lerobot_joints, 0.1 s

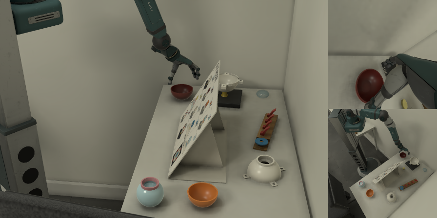R joints 15 88 70 -15 0, 663 -141 89, 0 0 -100, 97 -25 0, 96, tips 15 -20 119, 21 113 120, 4 114 121. Torso joints 907. Base. Camera -597 -1381 887, 60 65 -47, 73 -68 -2
{"j1.pos": 14.5, "j2.pos": 88.3, "j3.pos": 70.1, "j4.pos": -15.3, "j5.pos": -0.3, "grip.pos": 100, "thumb_x.pos": 15.1, "thumb_y.pos": -19.8, "thumb_z.pos": 119.0, "index_x.pos": 21.1, "index_y.pos": 112.9, "index_z.pos": 120.0, "middle_x.pos": 4.0, "middle_y.pos": 113.7, "middle_z.pos": 121.2, "t1.pos": 907.2, "forward.pos": 0.0, "left.pos": 0.0, "turn_left.pos": 0.0}

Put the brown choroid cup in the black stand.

{"j1.pos": 14.5, "j2.pos": 88.6, "j3.pos": 70.0, "j4.pos": -15.6, "j5.pos": -0.3, "grip.pos": 100, "thumb_x.pos": 15.1, "thumb_y.pos": -15.8, "thumb_z.pos": 120.0, "index_x.pos": 21.1, "index_y.pos": 112.4, "index_z.pos": 120.0, "middle_x.pos": 4.0, "middle_y.pos": 112.7, "middle_z.pos": 121.2, "t1.pos": 907.2, "forward.pos": 0.0, "left.pos": 0.0, "turn_left.pos": 0.0}
